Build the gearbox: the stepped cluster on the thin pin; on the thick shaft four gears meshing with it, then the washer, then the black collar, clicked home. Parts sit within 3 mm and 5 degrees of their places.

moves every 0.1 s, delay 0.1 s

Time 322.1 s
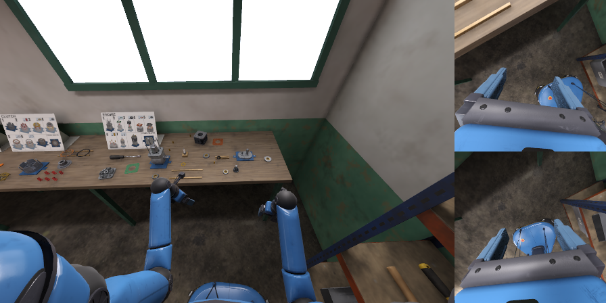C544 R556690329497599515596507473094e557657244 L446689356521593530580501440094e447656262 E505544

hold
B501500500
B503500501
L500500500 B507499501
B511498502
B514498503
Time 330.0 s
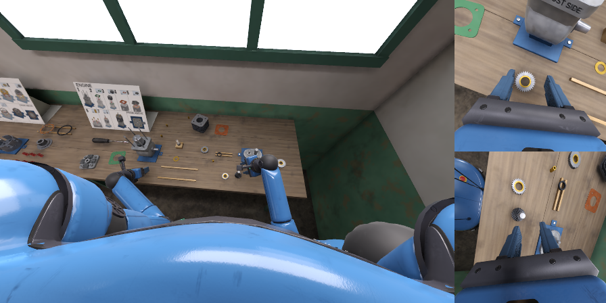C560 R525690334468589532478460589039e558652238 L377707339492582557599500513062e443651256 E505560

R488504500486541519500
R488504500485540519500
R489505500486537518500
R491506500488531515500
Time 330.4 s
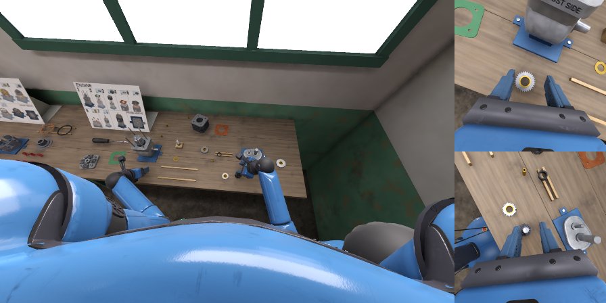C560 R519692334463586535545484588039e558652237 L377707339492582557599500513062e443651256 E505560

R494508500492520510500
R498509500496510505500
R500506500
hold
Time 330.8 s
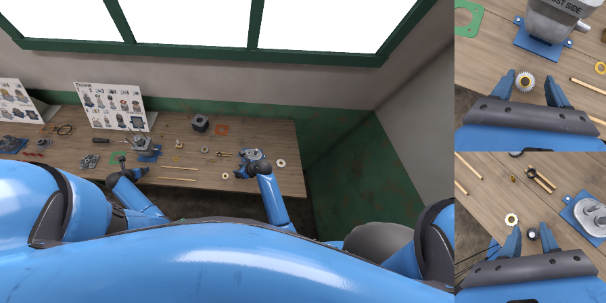C560 R517696334461585536568500574039e558652236 L377707339492582557599500513062e443651256 E505560

hold
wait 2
R500506500
R501512500
R501514499
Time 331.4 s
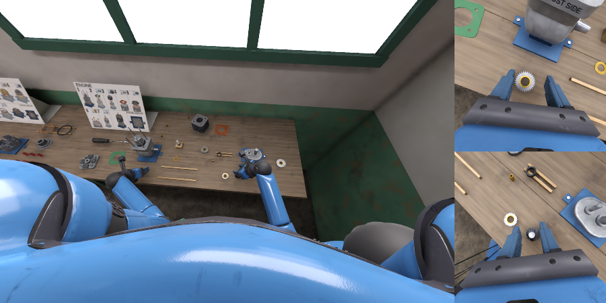C560 R517698334461585536568500574039e558652236 L377707339492582557599500513062e443651256 E505560

R501511499
R501506499
R500502500
hold
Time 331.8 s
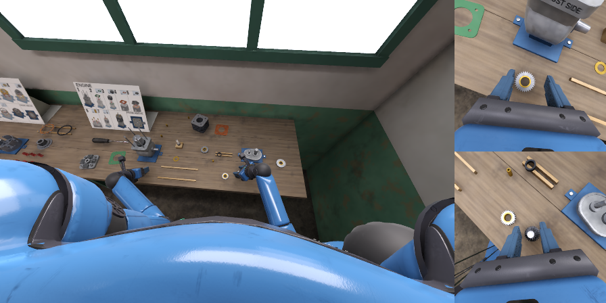C560 R517702334461585536567500574039e558652235 L377707339492582557599500513062e443651256 E505560

R500499500500500500461
hold
hold
hold
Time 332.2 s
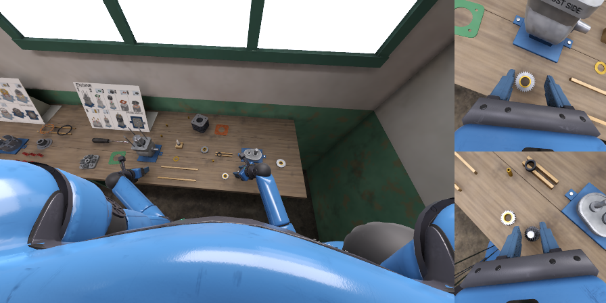C560 R517702334461585536567500574039e558652235 L377707339492582557599500513062e443651256 E505560

R500500500
hold
hold
hold
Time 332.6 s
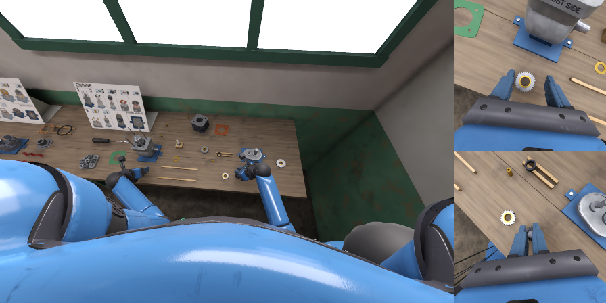C560 R517702334461585536567500574014e558652235 L377707339492582557599500513062e443651256 E505560

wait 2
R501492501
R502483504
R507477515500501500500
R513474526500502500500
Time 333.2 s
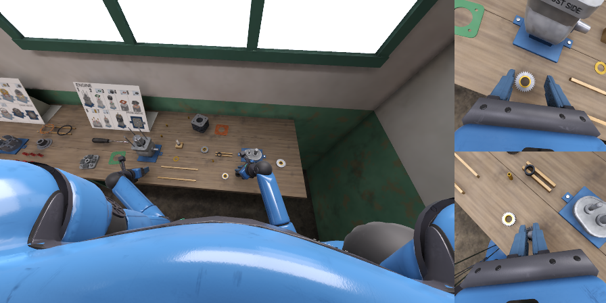C560 R518697336461585536568500574014e558652236 L377707339492582557599500513062e443651256 E505560

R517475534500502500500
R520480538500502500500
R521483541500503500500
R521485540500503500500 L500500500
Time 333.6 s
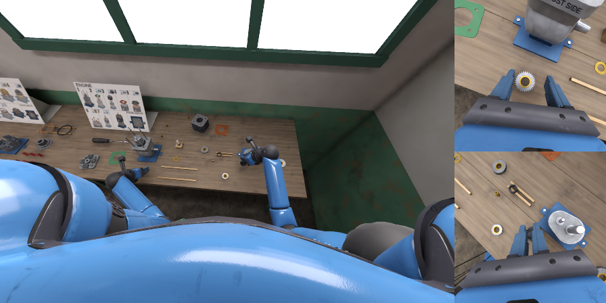C560 R526687351462585537570500571000e556651249 L377707339492582557599500513062e443651256 E505560

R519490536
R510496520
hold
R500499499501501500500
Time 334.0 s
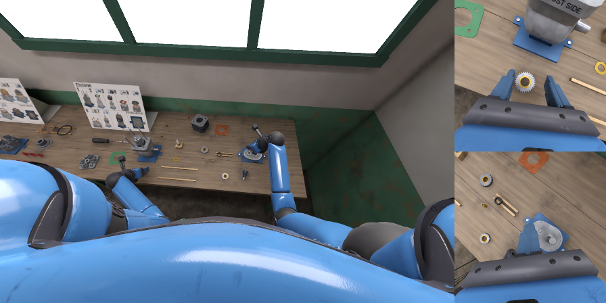C561 R532684363463585537571501570000e556649262 L377707339492582557599500513062e443651256 E505560

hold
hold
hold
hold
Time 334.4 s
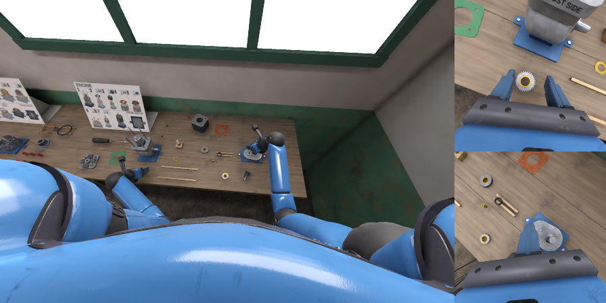C560 R533684363463585538572500569000e557649263 L377707339492582557599500513062e443651256 E505560

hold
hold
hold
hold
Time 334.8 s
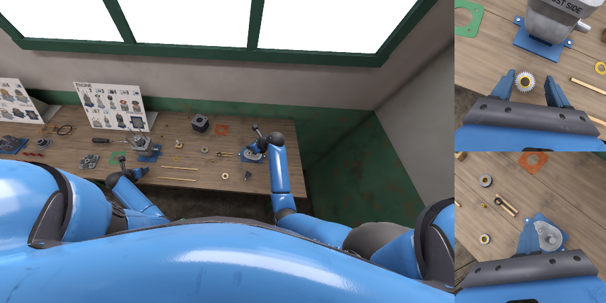C561 R533684363463585538572500569000e556649262 L377707339492582557599500513062e443651256 E505560

hold
R499502495499494499534
R498504490497488497500
R498505488497486496500
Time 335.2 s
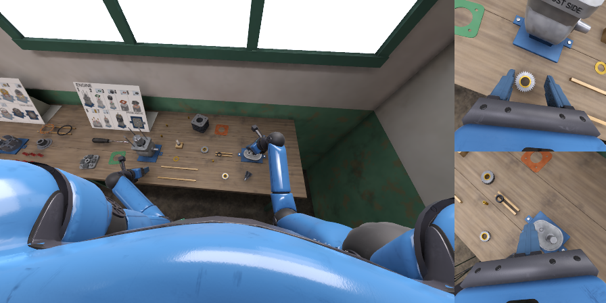C560 R532685362462586535567500574000e556649262 L377707339492582557599500513062e443651256 E505560

R498505486497484496500
R497506485497483496500
R497506485497483496500
R498506485497483495500
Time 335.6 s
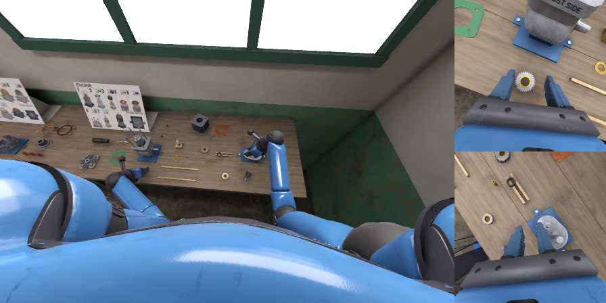C560 R531687356460589521547500588034e556649264 L377707339492582557599500513062e443651256 E505560

R498506486498483495500
R498506486498483495500
R499506486498483495500
R499505486499483495500
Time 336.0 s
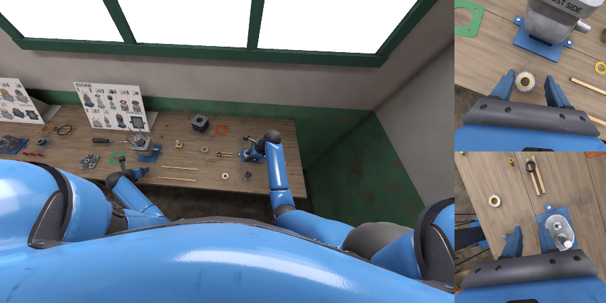C560 R530690349464593508522500597034e556648265 L377707339492582557599500513062e443651256 E505560

R499505486500483494500
R499506486500483494500
R499506486500483495500
R498506487500483495500
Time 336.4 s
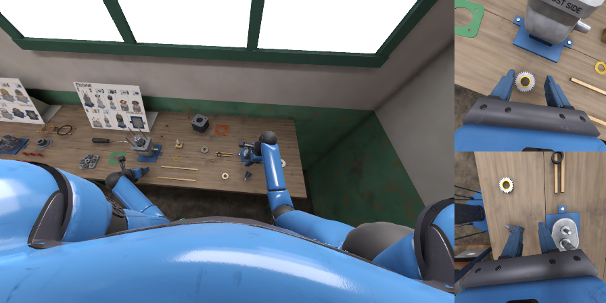C560 R530693343471596499496500600034e555648265 L377707339492582557599500513062e443651256 E505560

R499505487500484494500
R499505487501483495500
R499506487501483495500
R499506487502483495500
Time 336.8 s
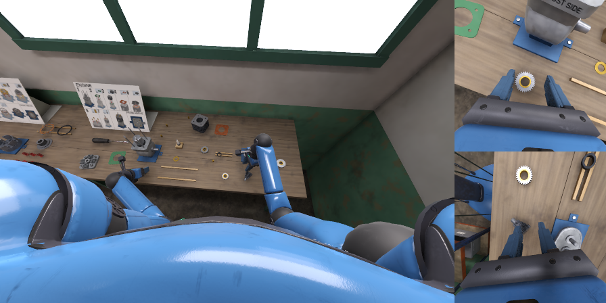C560 R529695337480598494470500595034e554649263 L377707339492582557599500513062e443651256 E505560

R499505488502483495500
R499505488502484495500
R499506488503484495500
R499506488503483496500
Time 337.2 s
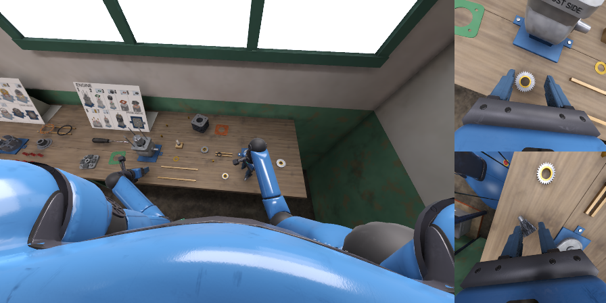C560 R529698332490599493446500584034e553650259 L377707339492582557599500513062e443651256 E505560

R499505488503483496500
R499505489504483496500
R499505489504484497500
R499505491503486497500
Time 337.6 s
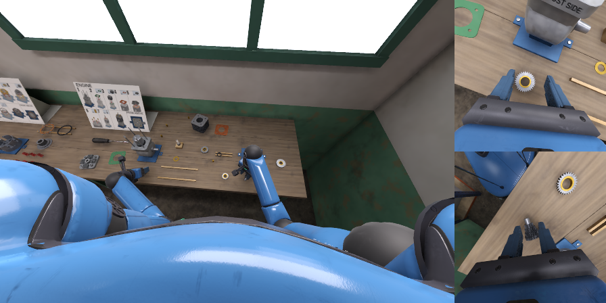C560 R528700327497600497426500567034e553651253 L377707339492582557599500513062e443651256 E505560

R499504493503489498500
R499502496502494499500
hold
hold
